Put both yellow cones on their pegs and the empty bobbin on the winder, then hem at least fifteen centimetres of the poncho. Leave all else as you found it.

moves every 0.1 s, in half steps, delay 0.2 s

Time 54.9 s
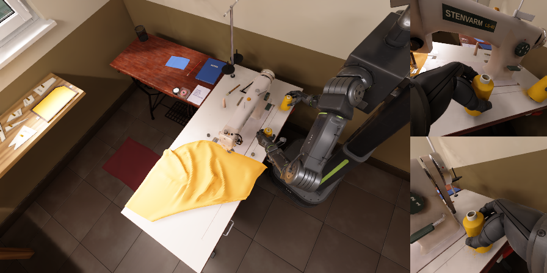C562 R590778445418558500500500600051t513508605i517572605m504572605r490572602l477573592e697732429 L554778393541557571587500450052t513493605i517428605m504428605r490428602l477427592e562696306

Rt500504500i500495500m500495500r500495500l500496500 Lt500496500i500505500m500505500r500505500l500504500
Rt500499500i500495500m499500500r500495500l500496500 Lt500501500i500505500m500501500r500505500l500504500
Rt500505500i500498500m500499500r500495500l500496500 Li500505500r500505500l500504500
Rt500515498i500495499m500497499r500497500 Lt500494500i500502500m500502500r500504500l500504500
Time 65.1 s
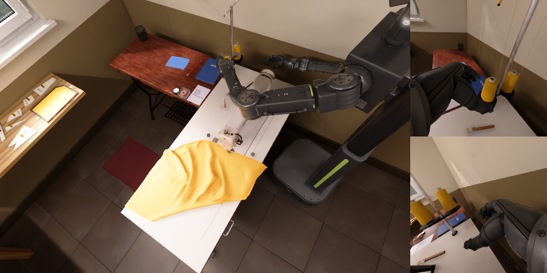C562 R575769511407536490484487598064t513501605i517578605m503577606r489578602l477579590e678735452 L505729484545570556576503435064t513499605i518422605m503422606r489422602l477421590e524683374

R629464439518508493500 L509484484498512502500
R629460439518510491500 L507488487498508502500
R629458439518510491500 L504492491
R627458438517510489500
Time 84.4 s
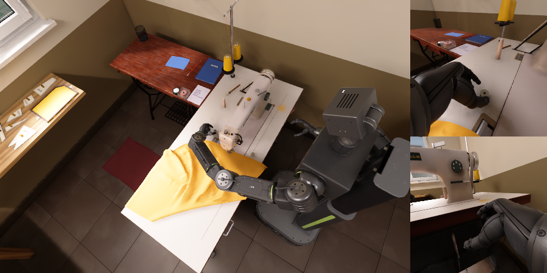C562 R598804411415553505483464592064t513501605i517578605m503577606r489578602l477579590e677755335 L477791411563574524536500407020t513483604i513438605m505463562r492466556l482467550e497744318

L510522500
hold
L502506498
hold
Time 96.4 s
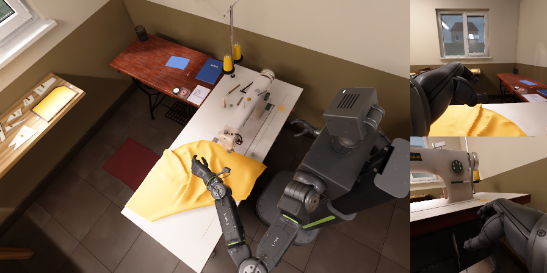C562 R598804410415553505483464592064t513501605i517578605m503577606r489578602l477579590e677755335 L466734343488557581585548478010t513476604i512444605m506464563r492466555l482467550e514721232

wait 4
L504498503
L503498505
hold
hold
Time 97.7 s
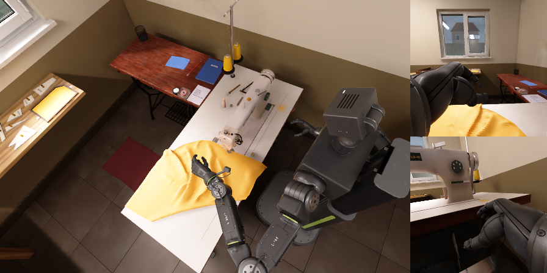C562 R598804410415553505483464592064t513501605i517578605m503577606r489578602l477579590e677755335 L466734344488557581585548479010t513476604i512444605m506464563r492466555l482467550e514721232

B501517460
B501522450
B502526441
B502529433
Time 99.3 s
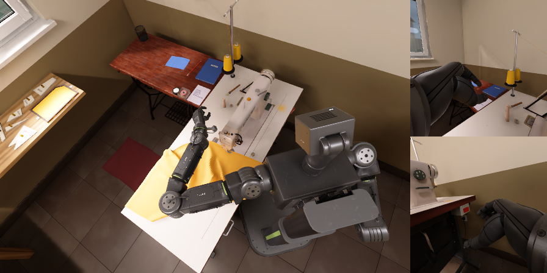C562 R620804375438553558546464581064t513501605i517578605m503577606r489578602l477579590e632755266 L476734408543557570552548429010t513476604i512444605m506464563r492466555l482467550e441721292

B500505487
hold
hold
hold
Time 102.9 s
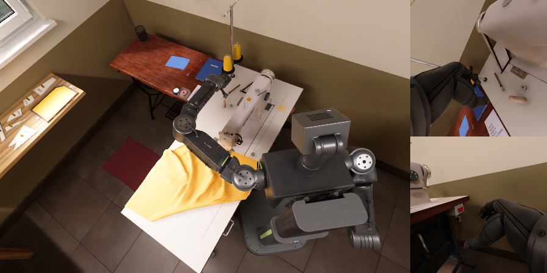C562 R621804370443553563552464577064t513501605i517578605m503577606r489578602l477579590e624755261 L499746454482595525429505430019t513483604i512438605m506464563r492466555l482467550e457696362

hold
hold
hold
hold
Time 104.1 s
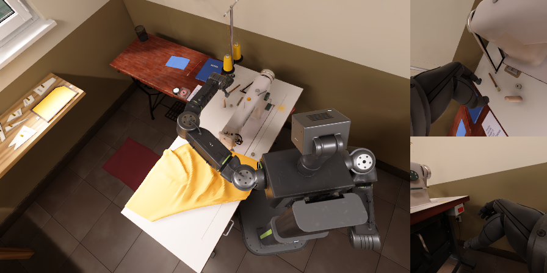C562 R621804370443553563552464577064t513501605i517578605m503577606r489578602l477579590e624755261 L502752455480595522427501432019t513483604i512438605m506464563r492466555l482467550e460698366

L522606502
L516608499e520548522
L515606499e522544521
L509598498
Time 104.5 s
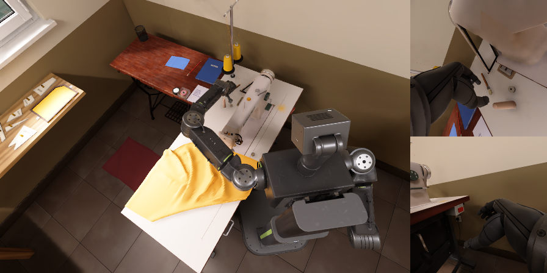C562 R621804370443553563552464577064t513501605i517578605m503577606r489578602l477579590e624755261 L505767456480595522427500432019t513483604i512438605m506464563r492466555l482467550e463704369

L507586495
L503566496
L503548496
L503528496
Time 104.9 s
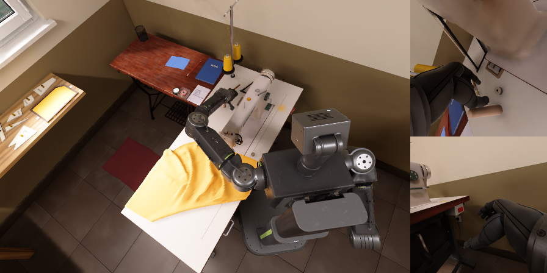C562 R621804370443553563552464577064t513501605i517578605m503577606r489578602l477579590e624755261 L507785456480595522427500432019t513483604i512438605m506464563r492466555l482467550e466712372

hold
L500504498
hold
hold
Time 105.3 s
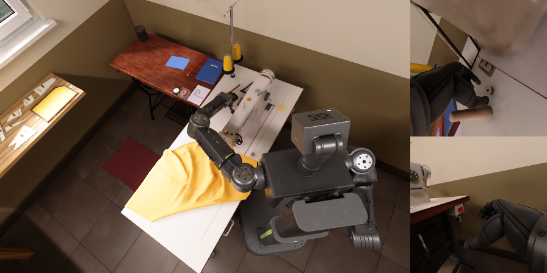C562 R621804370443553563552464577064t513501605i517578605m503577606r489578602l477579590e624755261 L507790456480595522427501432019t513483604i512438605m506464563r492466555l482467550e467714373

hold
L500510498
L500524498
L500528498
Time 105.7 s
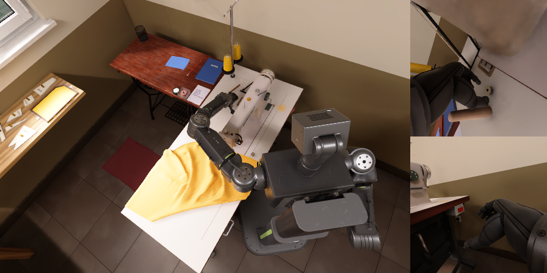C562 R621804370443553563552464577064t513501605i517578605m503577606r489578602l477579590e624755261 L507790456480595522427501432019t513483604i512438605m506464563r492466555l482467550e467715373

L500524498
L502514498
hold
hold
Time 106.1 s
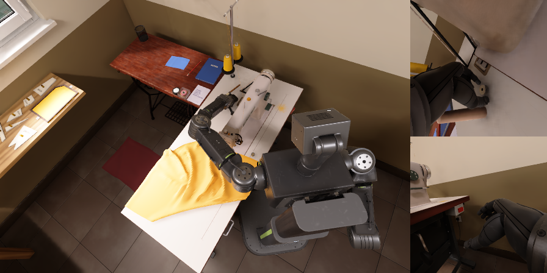C562 R621804370443553563552464577064t513501605i517578605m503577606r489578602l477579590e624755261 L507794456480595522427501432019t513483604i512438605m506464563r492466555l482467550e468717373

L500500498t500497500i500503500
Lt500495500i500505500
Li500505500
Lt500496500i500506500
Lt500496500i500506500
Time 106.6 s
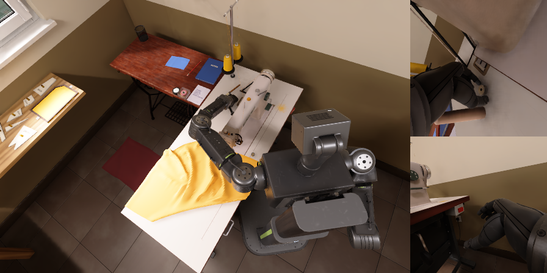C562 R621804370443553563552464577064t513501605i517578605m503577606r489578602l477579590e624755261 L507795456480595522427501432016t512481604i512441605m506464563r492466555l482467550e468718373

Li500506500
Lt500496500i501507500
Lt500496500i501508499
Li501508499
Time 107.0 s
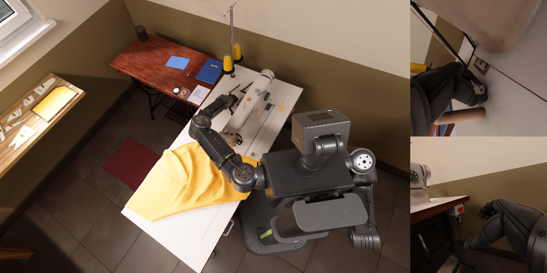C562 R621804370443553563552464577064t513501605i517578605m503577606r489578602l477579590e624755261 L507795456480595523427501432010t512477604i512445606m506464563r492466555l482467550e468718373

Li501506498m500500499
Lt501492498i501510497m500500497r500500498l500500498
hold
Lt502489497i502510497m500500497r500500497l501500498
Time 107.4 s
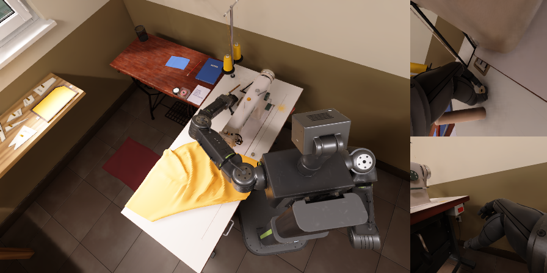C562 R621804370443553563552464577064t513501605i517578605m503577606r489578602l477579590e624755261 L507795456480595523427501432008t512476605i513448606m506463562r492466555l482467550e468718373

Lt502490497m500500497l501499498
Lr500500498
Lt501492498m500500497r500500498l500500498
hold
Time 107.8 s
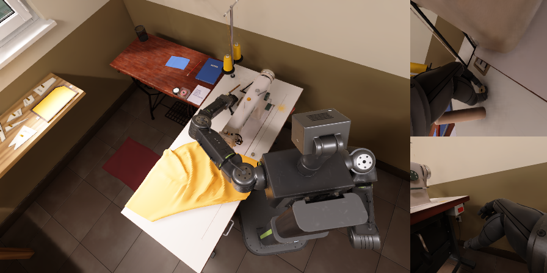C562 R621804370443553563552464577064t513501605i517578605m503577606r489578602l477579590e624755261 L507795456480595523427501432006t512475604i513449606m506463558r492466552l483467547e468718373

Lm500500497r500500498l500500498
hold
L500488498t501491497m500500498r500499498l500499498
L500466498
Re500500500 L500430498498502500500t502492498i501509498m500499499e487460493
L501396496496504497500t501495499i500506498m500499500r500499499e476446487
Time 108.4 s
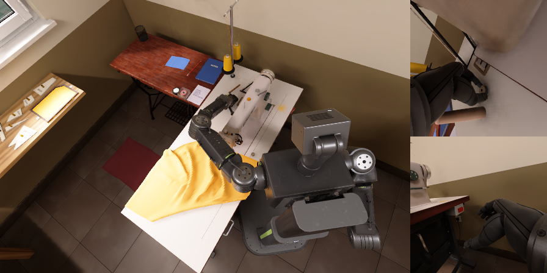C562 R621804370443553563552464577064t513501605i517578605m503577606r489578602l477579590e624755261 L507794456480595522427501432007t512475604i514449606m506463554r492466549l482466544e468718373

L500374492495508495500m500500502r500499501l500500501e473442480
L499362485494510491500t501494499l500500502e467450473
L498356481492512488500t502493499i501506499e467454471
L501354476494514489500t502492498i501507498e470452469
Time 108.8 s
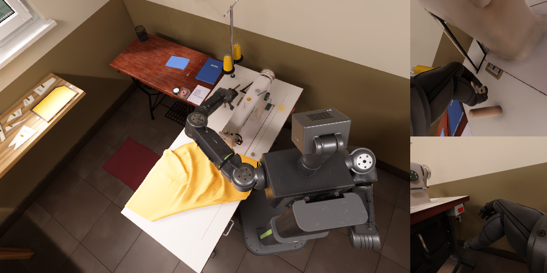C562 R621804370443553563552464577064t513501605i517578605m503577606r489578602l477579590e624755261 L507775455483596521425501434008t513476604i513449606m506463555r492465549l482466545e464708370

L514358470t501491498i501508498e479444473
L534366466498506500500i502509497m500500499r500500499l500500499e492436480
L559376463501500504500t501490497i502510497e506430489
L583388462505498507500m500499498r500500498l500500498e523422499
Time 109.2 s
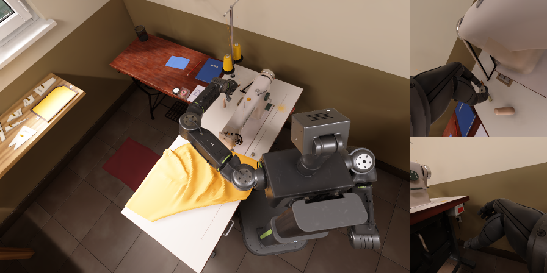C562 R621804370443553563552464577064t513501605i517578605m503577606r489578602l477579590e624755261 L508755452488597520421503439007t513476605i513449606m506463556r492465550l482466546e460702366

L599406463504496509500
L605424464505496507500t501491498
L601444468505496507500
L592460472503496505500
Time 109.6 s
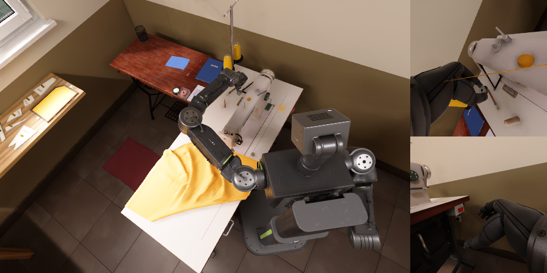C562 R621804370443553563552464577064t513501605i517578605m503577606r489578602l477579590e624755261 L523736446484596522422501437007t513476604i514449606m506462554r492465548l482466544e464687366

L574476478
L555490483502498502500t501492498i500508498e532476511
L535498489t501494499i500505499m500501501r499500501l501500501
hold
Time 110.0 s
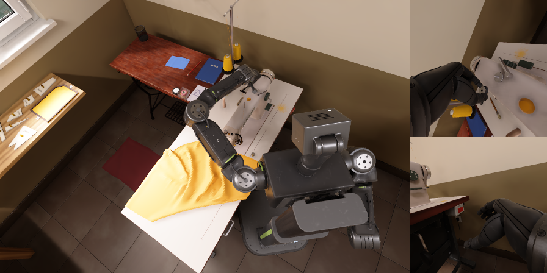C562 R621804370443553563552464577064t513501605i517578605m503577606r489578602l477579590e624755261 L536731442481595523423500436008t513476605i513449606m506462554r492465548l482466544e471682368

Lm499501502r500500502l501500502
hold
hold
L501500496
L506500493
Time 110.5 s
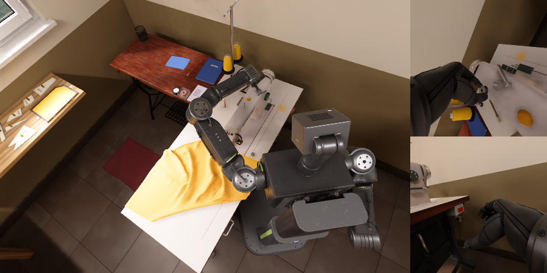C562 R621804370443553563552464577064t513501605i517578605m503577606r489578602l477579590e624755261 L538731442481595523423500436007t513476605i513448606m505463556r492465550l482466545e473680369

L508502489
L511502488
L511502488
L511502488
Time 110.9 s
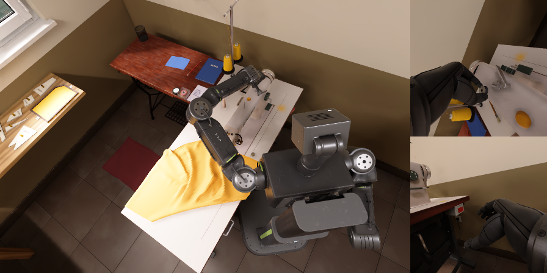C562 R621804370443553563552464577064t513501605i517578605m503577606r489578602l477579590e624755261 L539732441481595523423500436007t513476605i513448606m505463556r492465550l482466545e473680369

L511500486
L511500486
L511500488
L511502488
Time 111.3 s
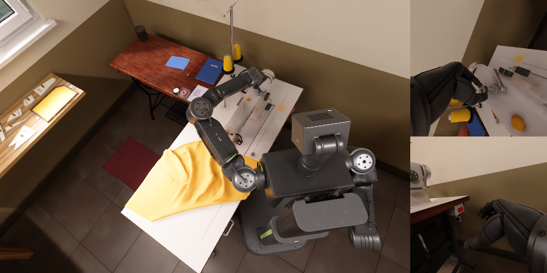C562 R621804370443553563552464577064t513501605i517578605m503577606r489578602l477579590e624755261 L541732439481595523423500436007t513476605i513448606m505463556r492465550l482466545e473680369

L508504489
L506506493
L503508495
L501512496
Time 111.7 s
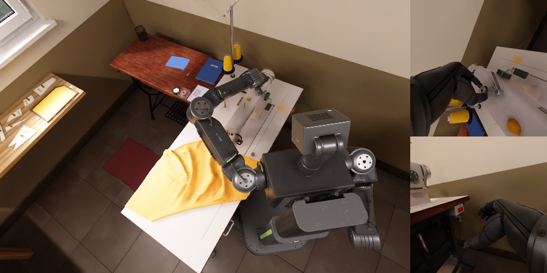C562 R621804370443553563552464577064t513501605i517578605m503577606r489578602l477579590e624755261 L543733437481595523423500436007t513476605i513448606m505463556r492465550l482466545e474679369

L500514498
L500514498
L500512498
L500510498
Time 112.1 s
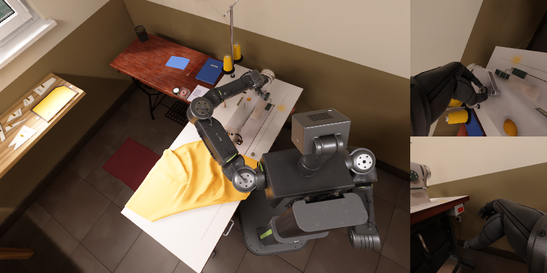C562 R621804370443553563552464577064t513501605i517578605m503577606r489578602l477579590e624755261 L543735437480595523423500436007t513476605i513448606m505463556r492465550l482466545e473680370

L500508498
L500508498
hold
hold
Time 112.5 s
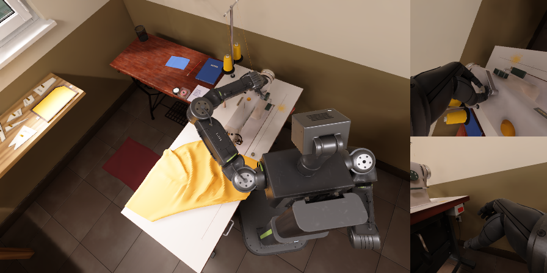C562 R621804370443553563552464577064t513501605i517578605m503577606r489578602l477579590e624755261 L542737437481595523423500436007t513476605i513449606m505463556r492465550l482466545e473681370

hold
hold
Lt501495499i501504499m500500501
Lt500499500i500501500m500500501
Lt500501500i500499500m500500499
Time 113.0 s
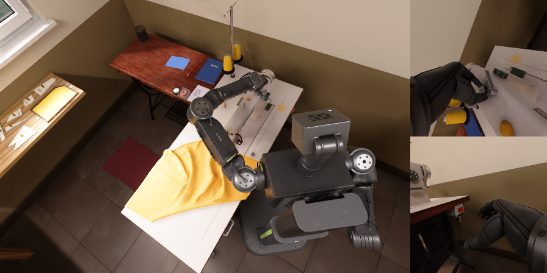C562 R621804370443553563552464577064t513501605i517578605m503577606r489578602l477579590e624755261 L542737437481595523423500436007t513476605i513449606m505463556r492465550l482466545e473681370

Lt500502500i500499500m500500499
Lt500502500i499498500
Lt500503500i499497500
Lt500505500i499492500m500500502r500500501l500500501
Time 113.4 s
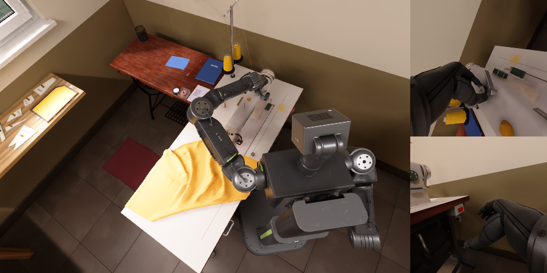C562 R621804370443553563552464577064t513501605i517578605m503577606r489578602l477579590e624755261 L543737437481595523423500436010t512478605i513447606m505463556r492465550l482466545e473681370

Lt500509500i500489499m500500504r500501503
Lt500506500m500500504r500501504
Li500495499m500500504r500502503l500500501
Lm500500503r500501502l500500501
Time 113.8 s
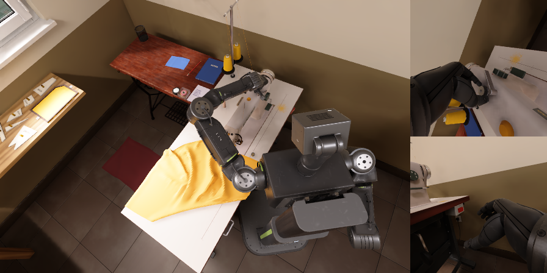C562 R621804370443553563552464577064t513501605i517578605m503577606r489578602l477579590e624755261 L543737437481595523423500436020t512484605i512439606m505463558r492465552l482466546e473681370

Lr500500502l500500501
Lt500499500l500500501
Lm500500501l500500501
Li500501500l500501503
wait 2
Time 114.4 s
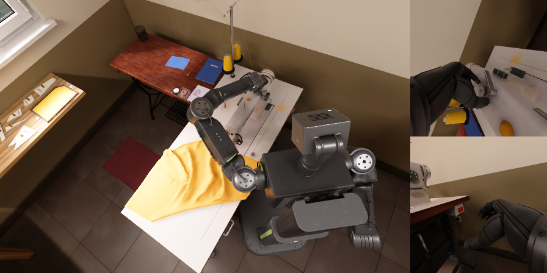C562 R621804370443553563552464577064t513501605i517578605m503577606r489578602l477579590e624755261 L543737437481595523423500436022t512485605i512436605m505464562r492466555l482466548e473681370

L500490498
L501482496
L501470496e505484495
L498464498500500498500e500482490
L490460500507500493500
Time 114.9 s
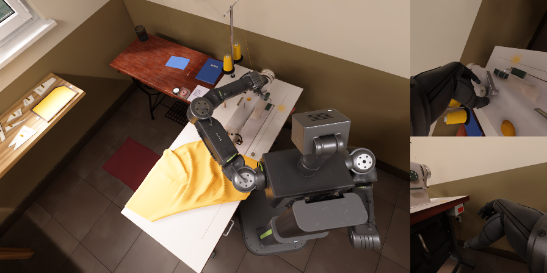C562 R621804370443553563552464577064t513501605i517578605m503577606r489578602l477579590e624755261 L543735437481595523423500436022t512485605i512436605m505464562r492466555l482467550e473680369

L477462503515498487500
L458472506523498476500
L443484507527496469500
L433496507530496461500
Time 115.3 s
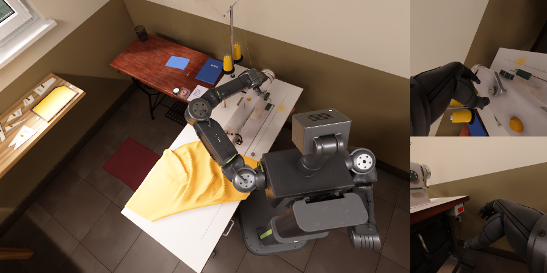C562 R621804370443553563552464577064t513501605i517578605m503577606r489578602l477579590e624755261 L540729438486595529424509436022t512485605i512436605m505464562r492466555l482467550e469679366

L429502506531496459500
L426508503529494457500
L424510503525494456500t500496500i500503500
L420512502523492456500t500494500i500505500
